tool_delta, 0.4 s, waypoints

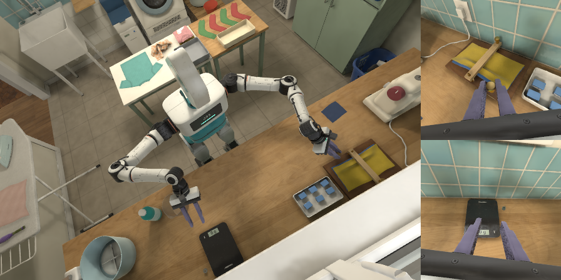R -247 986 22, 21 71 -67, -95 0 -30, 44. L 454 1086 341, 66 70 -27, -38 0 -92, 21. Base. Camera 1230, -17 90 39, 98 18 0

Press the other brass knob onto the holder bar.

R500500500500500500500 L522456550500500501488 B500500500
